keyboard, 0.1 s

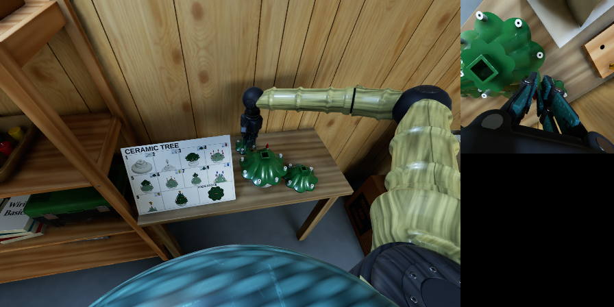R 88 690 667, 0 100 0, -70 0 71, 11. Base. Head -19 49. Camera 848, 0 76 65, 100 0 0

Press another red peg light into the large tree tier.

> d2 f5 w2 x11
